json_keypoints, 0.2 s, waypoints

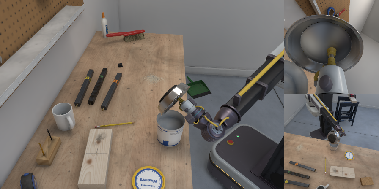R 192 775 213, 90 17 41, -32 -40 86, 0. Camera -246 1276 746, 60 -49 -64, -63 -78 0
{"arm": {"points": [85.1, 754.7, 163.3, 195.7, 779.3, 204.1, 189.3, 771.2, 221.3]}}

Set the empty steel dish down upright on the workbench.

{"arm": {"points": [111.4, 738.8, 186.3, 228.0, 760.0, 207.7, 224.5, 752.0, 225.7]}}
